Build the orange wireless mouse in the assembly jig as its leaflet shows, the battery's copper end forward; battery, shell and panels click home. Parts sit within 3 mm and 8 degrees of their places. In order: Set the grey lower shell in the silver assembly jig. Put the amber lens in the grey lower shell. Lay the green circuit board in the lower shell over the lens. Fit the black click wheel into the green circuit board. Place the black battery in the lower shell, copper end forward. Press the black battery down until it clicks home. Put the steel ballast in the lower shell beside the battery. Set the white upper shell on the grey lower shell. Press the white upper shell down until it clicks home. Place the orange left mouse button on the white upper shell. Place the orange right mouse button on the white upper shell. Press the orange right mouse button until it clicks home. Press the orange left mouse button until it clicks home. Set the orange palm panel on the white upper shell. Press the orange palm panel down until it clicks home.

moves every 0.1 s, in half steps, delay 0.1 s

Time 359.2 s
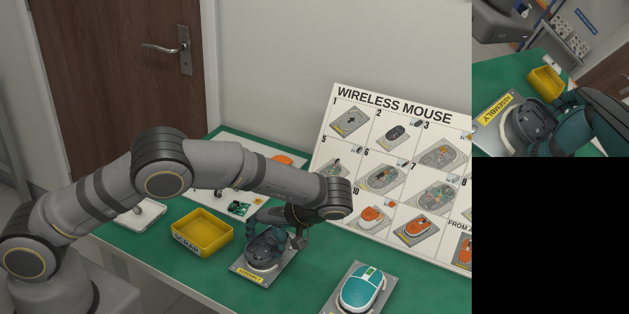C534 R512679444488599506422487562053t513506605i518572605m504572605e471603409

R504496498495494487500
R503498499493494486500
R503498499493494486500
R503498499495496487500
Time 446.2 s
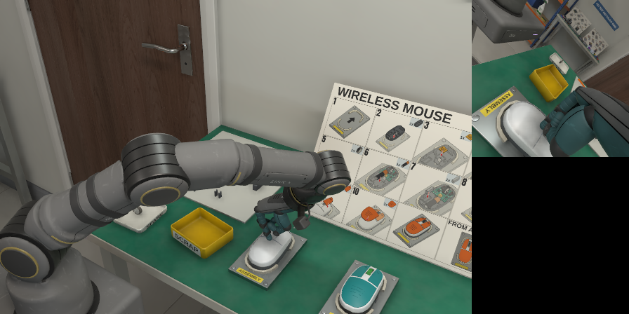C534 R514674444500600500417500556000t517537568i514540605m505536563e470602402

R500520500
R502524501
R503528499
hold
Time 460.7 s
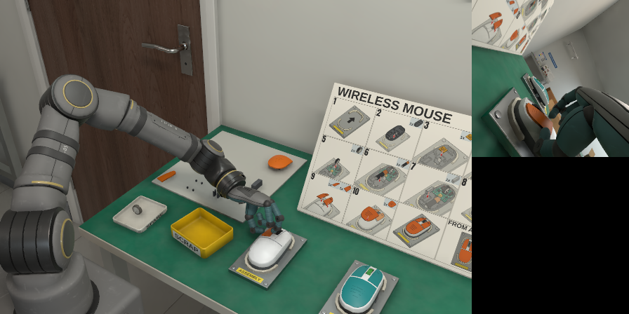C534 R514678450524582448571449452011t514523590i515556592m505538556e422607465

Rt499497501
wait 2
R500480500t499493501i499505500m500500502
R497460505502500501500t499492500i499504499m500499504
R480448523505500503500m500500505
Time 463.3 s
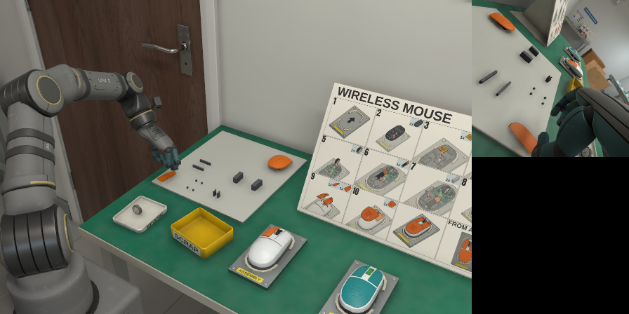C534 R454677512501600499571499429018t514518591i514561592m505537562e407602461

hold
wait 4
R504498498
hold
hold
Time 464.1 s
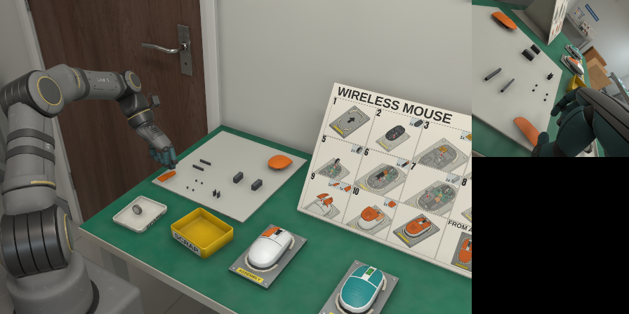C534 R453677513500600500570500429018t514518591i514561592m505537562e407603461

hold
hold
R501518498
R498536499500502500500
R497548501
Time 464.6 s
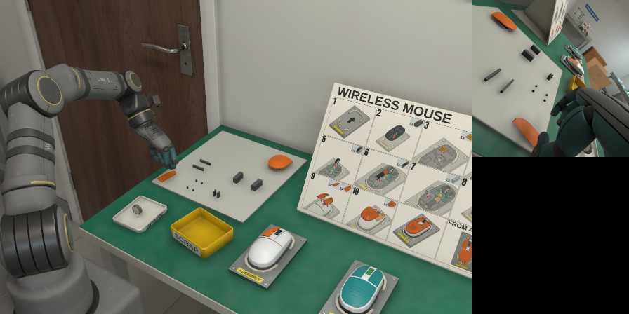C534 R453677513500600500570500429018t514518591i514561592m505537562e407603461

R497548501
R500542500
R500536500
R501526498
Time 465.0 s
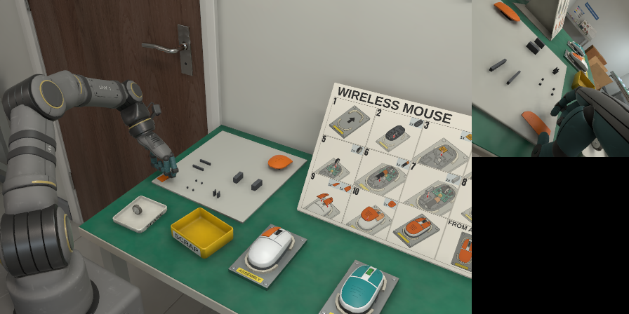C534 R453684513500600500569500428018t514518591i514561592m505537562e406606463

hold
hold
Rt500502500i500497500
Rt501504500i501495501
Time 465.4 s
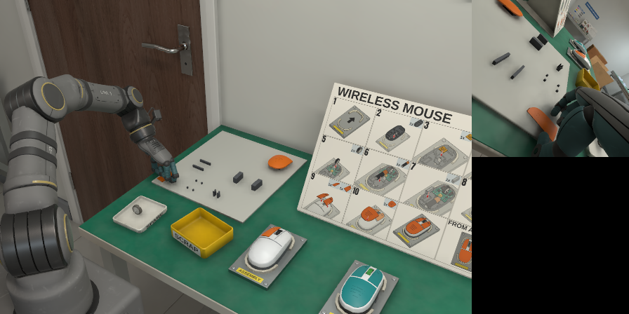C534 R453687513500600500569500428018t514518591i514560591m505537562e406607464

hold
Rt501504500i501495500
Ri500495500
Rt500502500i500495500
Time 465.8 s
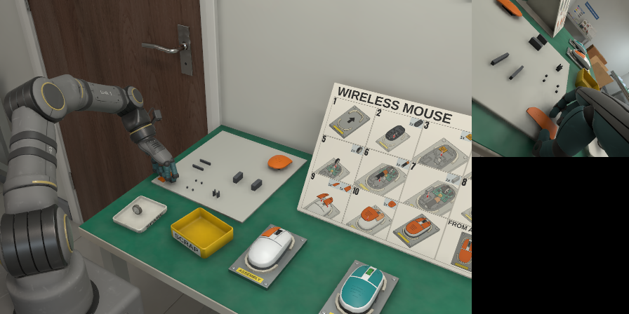C534 R453687513500600500569500428011t515523591i515556591m505537562e406607464

Rt500502500i500495500
Rt500503500i501495500
Rt500498500i500499500
Rt500501499i500498499m500500499
Rm500500497
Rt500503499i500497499
Rm500500497
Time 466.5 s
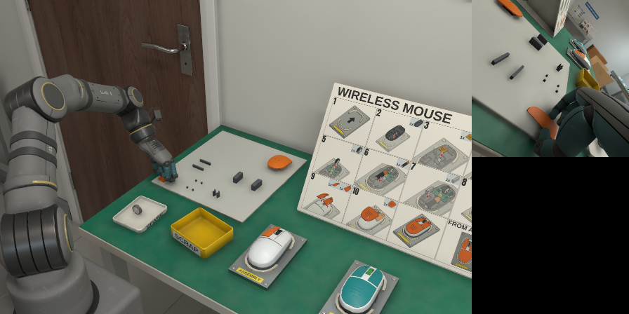C534 R453687513500600500569500428008t515524590i515553591m505537560e406607464

Rm500500497
hold
Ri500497499m500500497
hold
R500498500
R500484500
R500468500
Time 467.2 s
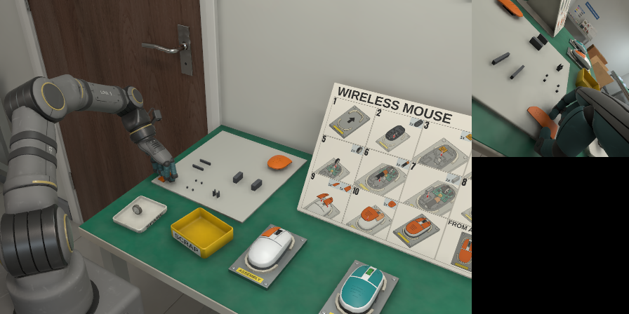C534 R453687513500600500569500428007t515525590i515553591m505537556e406607464

R503454499
R503446499
R504444498
R506444494
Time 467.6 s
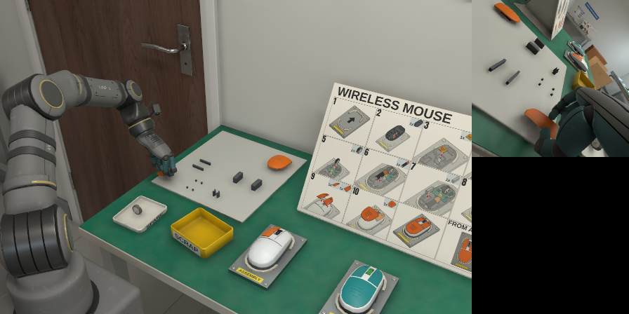C534 R453681513500600500569500428007t514524590i515552591m505537556e406604462

R517448482501500503500
R530452470501498506500
R554466449500498510500
R574478429500496514500
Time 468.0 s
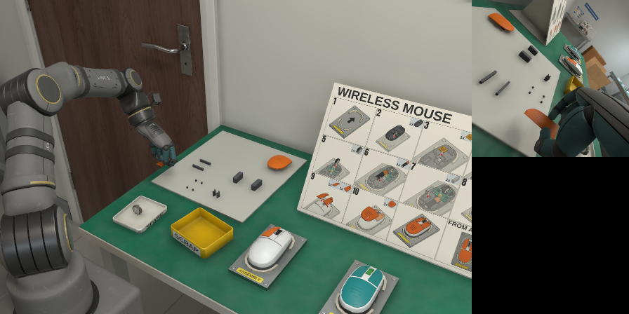C534 R455673511499600500570501428007t514524590i515552591m505537556e408599459

R594488411498494518500
R604492399498494521500t501503499
R610494394498492521500
R610496391498492521500
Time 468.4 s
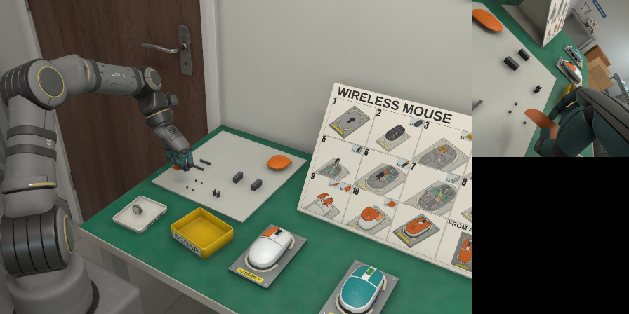C534 R466671501491600500571506430007t514524590i515552591m505537556e412593455

R613496390498490521500
R611496389498490521500
R613496390498490521500
R613496390498490521500
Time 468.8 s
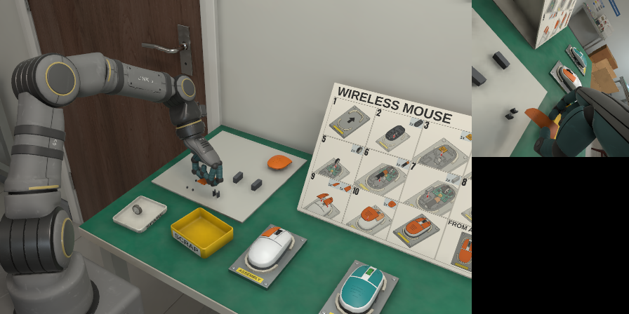C534 R484670483479598498573514433007t515525591i515552591m505537556e423588448

R613498390498490521500
R612496392498490521500
R610496391498490521500
R610498391498490521500
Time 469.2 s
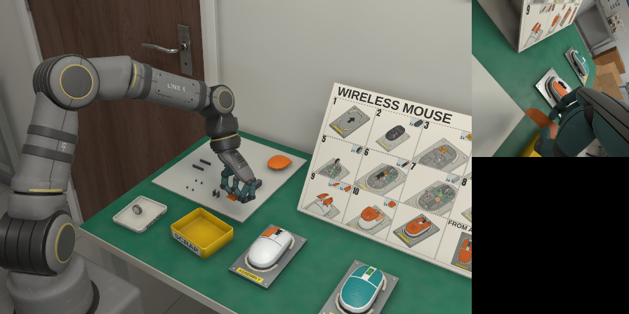C534 R500670467469595496575522437007t515525591i515552591m505537556e433589446

R607500396497490519500
R597504406498490518500
R575514425498492513500
R552522448499494509500
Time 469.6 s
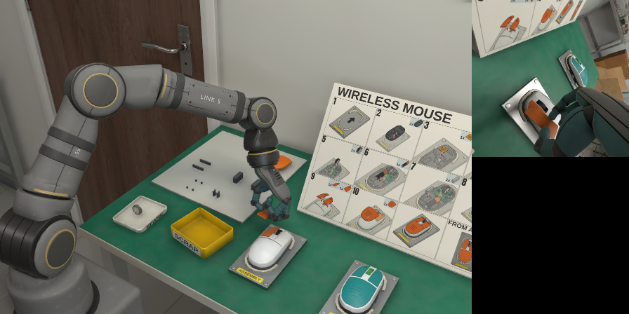C534 R516670452459591492575529440007t515525591i515552591m505537556e445593444

R530520470
hold
R506506494
hold
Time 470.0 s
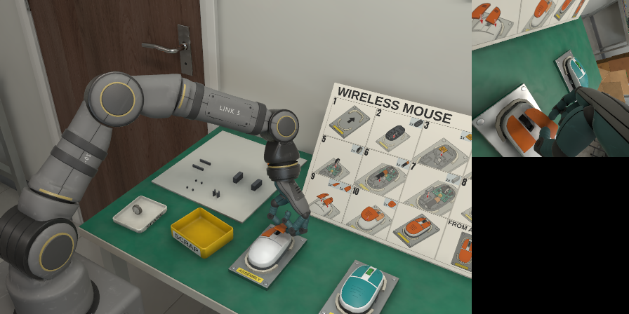C534 R520672447457590491575530442007t515525591i515552591m505537556e448595444

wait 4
R499500502
hold
hold
R500504500503502499500
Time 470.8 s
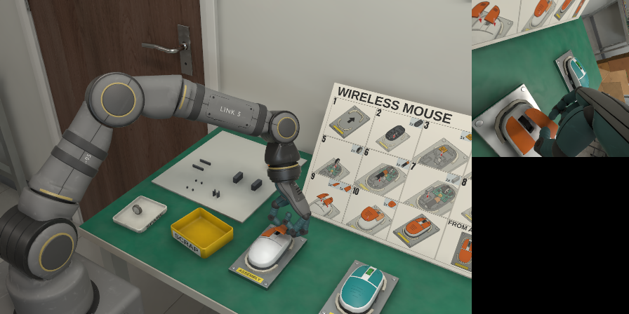C534 R520673447457590491575530442007t515525591i515552591m505537556e448595444

R499506497507506500500
R499510497510508500500
R499512497513510499500
R499514497514510497500
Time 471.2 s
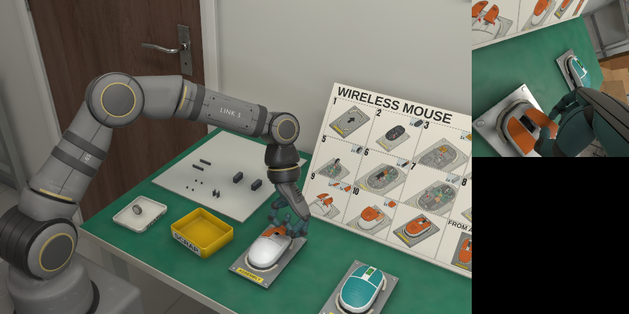C534 R520674447457590495574532441007t515525591i515552591m505537556e449595444

R499514497514510497500
R499514497
R501516498508506498500
R501516498
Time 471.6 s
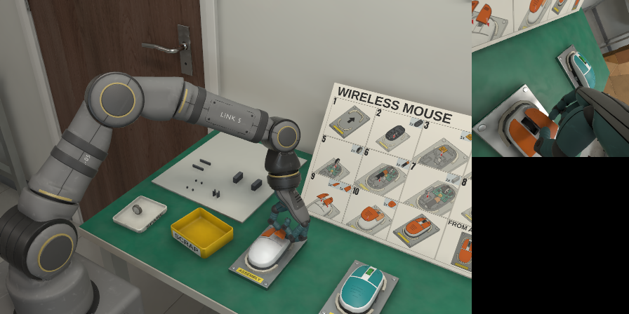C534 R520676447458591503572535440007t515525591i515552591m505537556e449594442

R501516498
R501512498
hold
hold
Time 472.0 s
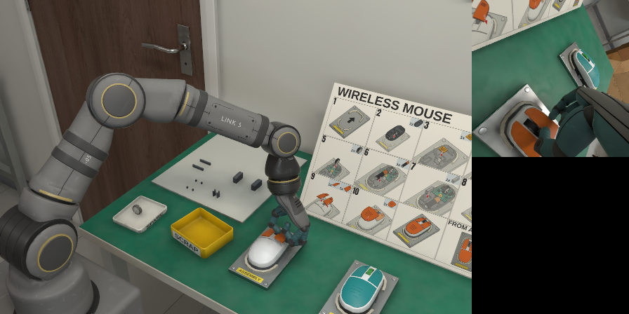C534 R520678447458591505571536439007t515525591i515552591m505537556e449594442

hold
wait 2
Rt500502499i500499500
Rt500500501i500499500
Rt500499500i500501500
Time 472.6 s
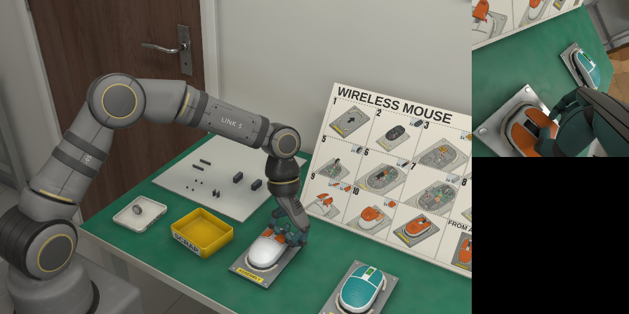C534 R520678447458591505571536439007t515524591i515552591m505537556e449594442

Rt500498500i500502500
Rt500497500i500503500
hold
Rt500499500i499503500
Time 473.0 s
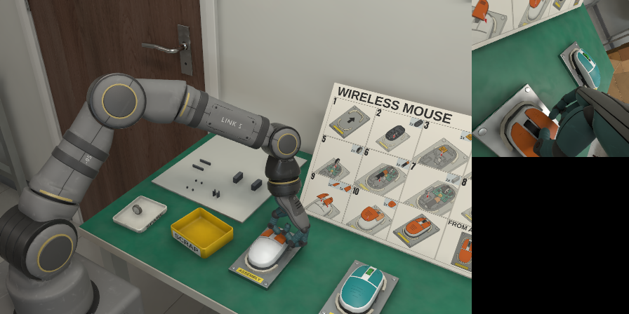C534 R520679447458591505571536439010t515522591i515553591m505537556e449594442

hold
R500488500
R500468500i500502501m500500501
R500450500i500501501m500500504
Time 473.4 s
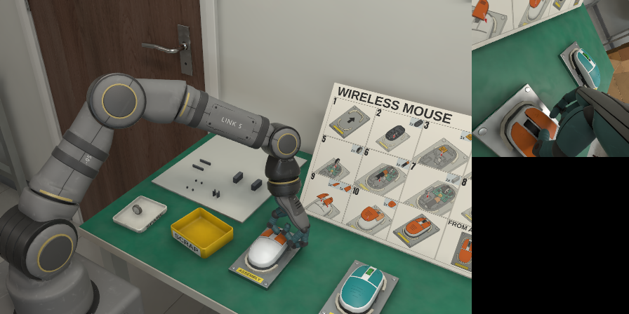C534 R520678447458591505571536439012t515522591i514556591m505537556e449594442

R500440500m500500505
R500448500m500500505
R500464500
Rm500500502
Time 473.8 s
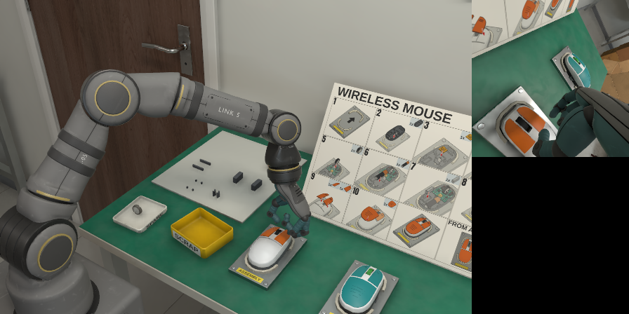C534 R520670446459591505571536439012t515522591i514557592m505537561e447591440

hold
hold
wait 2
Rt503502501i499503502m500500501
Rt520511502i499515507m499499513
